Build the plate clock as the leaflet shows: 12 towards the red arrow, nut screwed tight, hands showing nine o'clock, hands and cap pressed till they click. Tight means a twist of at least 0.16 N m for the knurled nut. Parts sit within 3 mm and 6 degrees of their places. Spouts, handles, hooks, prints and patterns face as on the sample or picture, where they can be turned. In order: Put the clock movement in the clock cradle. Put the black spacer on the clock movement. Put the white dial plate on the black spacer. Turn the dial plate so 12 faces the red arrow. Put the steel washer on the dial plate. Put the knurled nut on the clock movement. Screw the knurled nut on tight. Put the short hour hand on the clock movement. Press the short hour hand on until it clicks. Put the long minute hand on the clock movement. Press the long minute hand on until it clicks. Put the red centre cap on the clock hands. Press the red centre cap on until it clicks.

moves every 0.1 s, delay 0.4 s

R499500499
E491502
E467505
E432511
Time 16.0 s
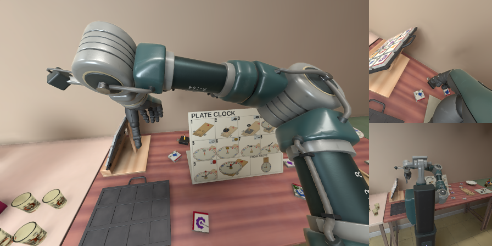C534 R471556323501600500500500600096t515488623i521606624m504606625r487607622l472604602e551524304 E500533

E398516
E373521
E364522
E372521
E397517
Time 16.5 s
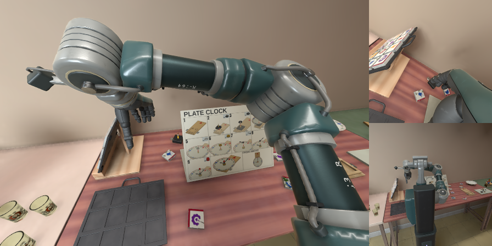C535 R457556318501600500486500599096t515488623i521606624m504606625r487607622l472604602e540523311 E492535

E433511
hold
hold
hold
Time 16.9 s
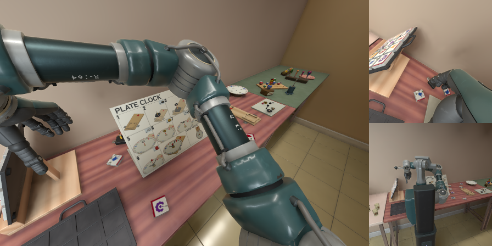C540 R417554284500600500438500578096t515488623i521606624m504606625r487607622l472604602e492521320 E461540

hold
hold
hold
E501500
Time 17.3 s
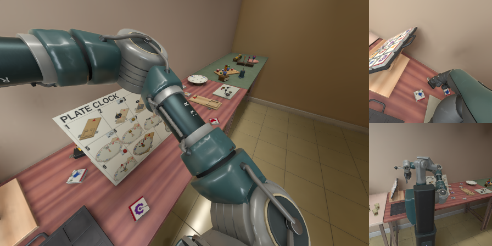C542 R408553270500600500425500566096t515488623i521606624m504606625r487607622l472604602e476521318 E451541

E516504
E544511
E580519
E611526
E628530
E627530
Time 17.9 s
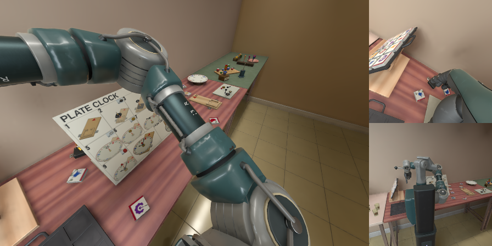C543 R411553274500600500428500570096t515488623i521606624m504606625r487607622l472604602e480520319 E454542

E607525
E572517
hold
hold
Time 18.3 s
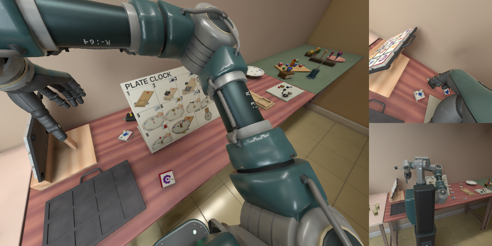C549 R441551311501600500468500595096t515488623i521606624m504606625r487607622l472604602e523518319 E481548

hold
hold
hold
hold
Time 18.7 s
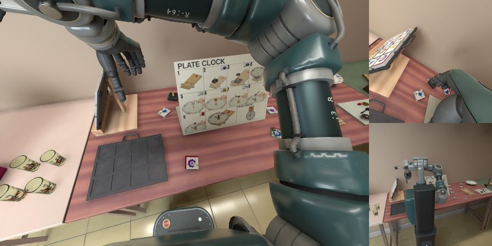C552 R462550323501600500492500600096t515488623i521606624m504606625r487607622l472604602e545517312 E495552

R499490499t500501501i500499501m500498500r500498500l500499501e501489494
R499480498t500507501i500493501m500493500r500493500l500495503e503478488
R499470498t500511501i500488501m500488500r500488500l500492504e504468481
R499469498t500508501i500493501m500488500r500489500l500492504e503466478
R499472499t500506500i500495500m500495500r500495500l500497501e503471479
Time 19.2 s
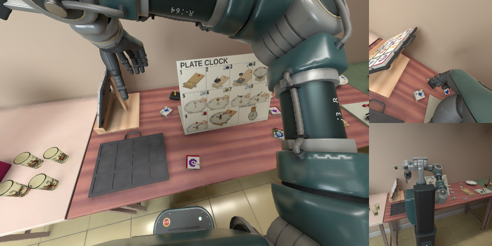C552 R463549323501600500492500600096t515488623i521605624m504606625r487606622l472604602e545516311 E495552

R499479499t500504501r500497500l500498501e501482486
R499488499t500514501i500493500m500498500l501498501
Rt500501500i500501500m500499500
Rt500509500i500497501m500497500
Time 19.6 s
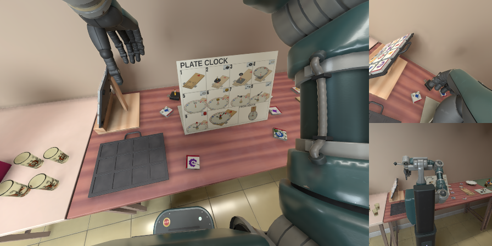C552 R463537323501600500492500600081t515498624i521595626m504594625r488594622l472596607e546503303 E495552

Rt500494499i500501500m500499500
hold
Ri500501499m500501500
hold
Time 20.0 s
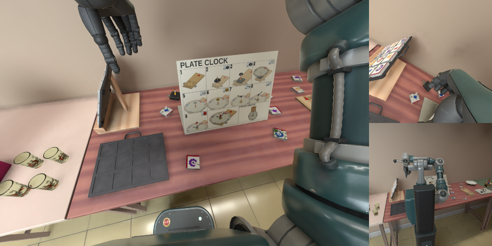C552 R463534323501600500492500600072t515505625i521593626m504593625r488593622l473594607e546501301 E495552

hold
R498500498
hold
hold
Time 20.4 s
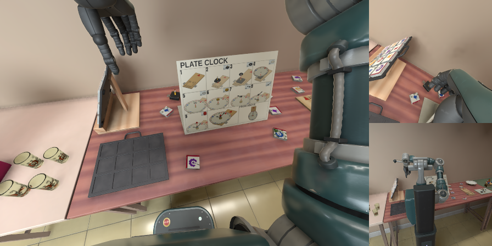C552 R463534323501600500492500600076t515501624i521592625m504593625r488593622l473594608e546501301 E495552

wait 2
B499505500
B497514499
B494526498
B491536496
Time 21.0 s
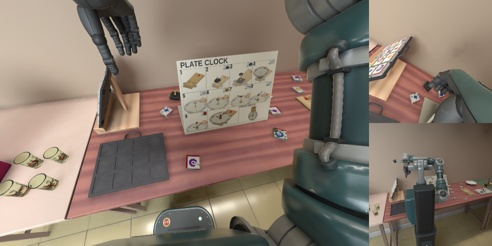C552 R462534323501600500492500600076t515501624i521592625m504593625r488593622l473594608e546501301 E495552

B488546496
B487553495
B486560495
B485564494
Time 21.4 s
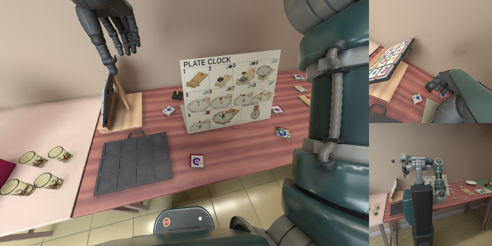C552 R462534323501600500492500600076t515501624i521592625m504593625r488593622l473594608e544501301 E495552

R500500500 B484568494
B483569494
B483569494
B484566494
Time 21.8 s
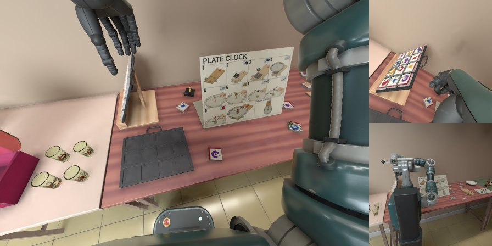C552 R462534323501600500492500600076t515501624i521592625m504593625r488593622l473594608e545501301 E495552

B485563494
B487557495
B488551495
B490542496
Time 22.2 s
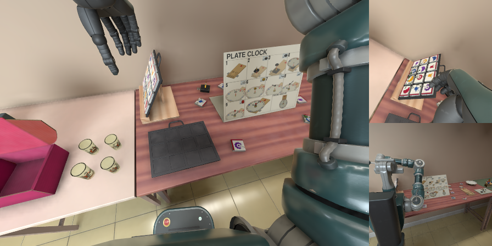C552 R463534323501600500492500600076t515501624i521592625m504593625r488593622l473594608e546501301 E495552

B492533497
B494522498
B497512499
hold
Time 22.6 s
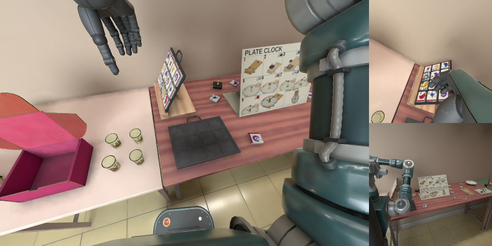C552 R463534323501600500492500600076t515501624i521592625m504593625r488593622l473594608e547501301 E495552

hold
hold
hold
hold
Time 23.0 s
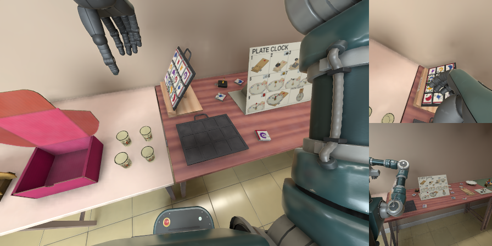C552 R463534323501600500492500600076t515501624i521592625m504593625r488593622l473594608e547501301 E495552

hold
hold
hold
R506493506
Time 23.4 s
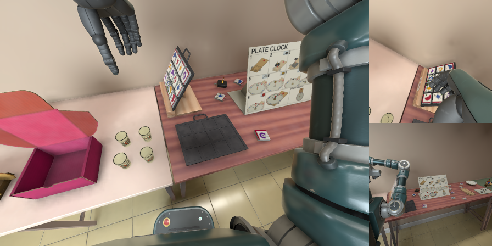C552 R463534323501600500492500600076t515501624i521592625m504593625r488593622l473594608e546501301 E495552

R515486515500501499500
R527486526502502500500
R536491534505503501500
R541496538509502503500
R541498538513502504500
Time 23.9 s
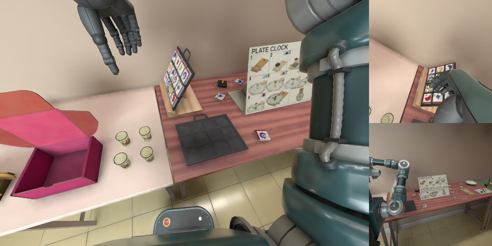C552 R464532325501600500492500600076t515501624i521592625m504593625r488593622l473594608e548501301 E495552

R541501537516503505500
R540503537517503504500
R540503537518503503500
R539504537518504502500
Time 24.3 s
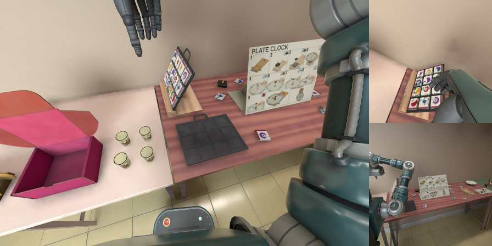C552 R478529339498600508495492600076t515501624i521592625m504593625r488593622l473594608e562505301 E495552

R539504537517504500500
R539503537514504499500
R539503538510504497500
R539503539507505496500e516511495
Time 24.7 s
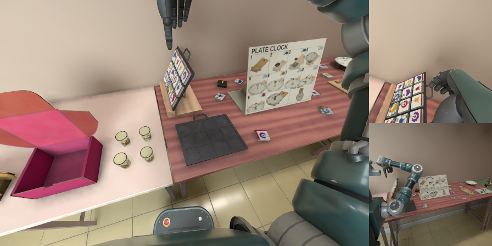C552 R494530355494595531500469595076t515501624i521592625m504593625r488593622l473594608e578513299 E495552

R539503540504505495500
R539502539503505495500
R539504539502504495500
R538506539502504495500
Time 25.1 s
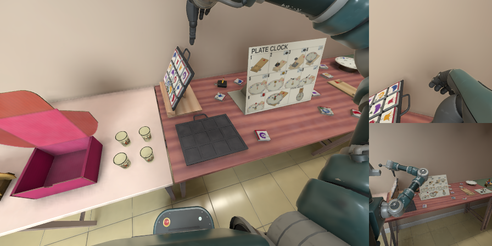C552 R511531371498588547504453588076t515501624i521592625m504593625r488593622l473594608e587519297 E495552

R537512538502504495500
R535519536500504495500
R532528534495504496500
R529534531490504496500
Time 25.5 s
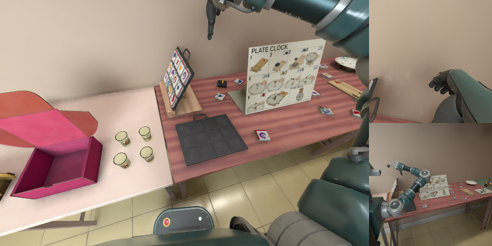C552 R527533388507586550506450586076t515501624i521592625m504593625r488593622l473594608e590523297 E495552

R524541528486504497500
R522545525483504498500
R518548522481503499500
R516550519480503499500
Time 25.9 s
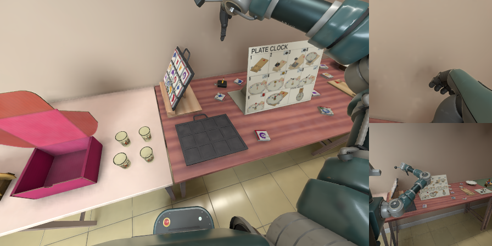C552 R541542402515588546508453588076t515501624i521592625m504593625r488593622l473594608e588527300 E495552

R512552516481503499500
R510553513483503498500
R508553510488502498500
R507550508492502498500
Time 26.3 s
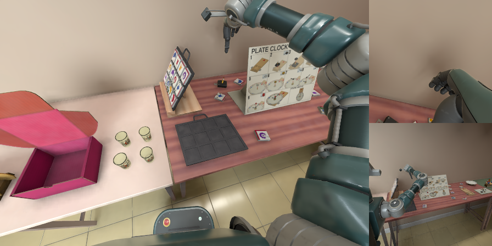C552 R550561412519596522511476596076t515501624i521592625m504593625r488593622l473594608e580532307 E495552

R506541505496502499500
R503529503498501499500
R501514501
R500504499
